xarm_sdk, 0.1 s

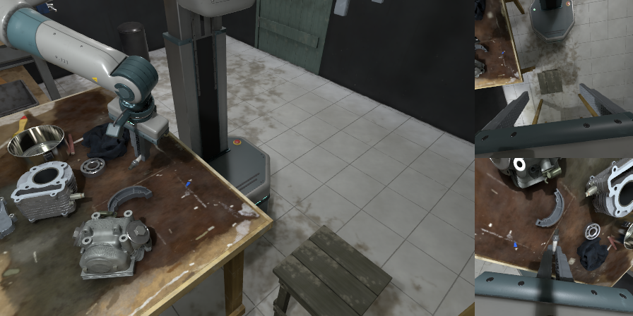R 353 -506 110, -32 3 -95, -87 -39 29, 9. L 616 -73 455, 0 0 -100, 0 100 0, 128. Camera 968 -717 633, -56 49 -67, 65 76 1
right.set_servo_cartesian([352.8, -506.4, 109.8, 163.1, 8.6, -68.5])
right.set_gripper_position(57)
left.set_servo_cartesian([616.5, -73.1, 454.6, 179.9, -0.1, 180.0])
left.set_gripper_position(850)

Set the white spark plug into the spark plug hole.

right.set_servo_cartesian([376.5, -541.8, 113.6, 158.9, 20.5, -55.5])
right.set_gripper_position(0)
left.set_servo_cartesian([616.3, -72.8, 454.8, 180.0, -0.1, 180.0])
